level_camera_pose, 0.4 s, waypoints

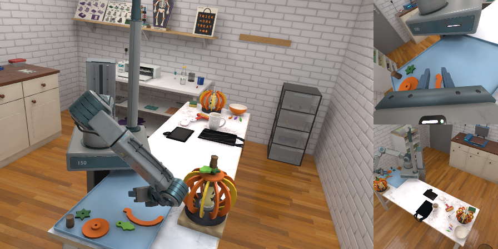R -118 628 824, -61 52 59, 76 20 62, 29. Base. Camera 738, 4 38 92, 99 -11 0
R471657456439552559576520562029 B500500500

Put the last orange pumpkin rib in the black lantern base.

R468676451444542572579500561029
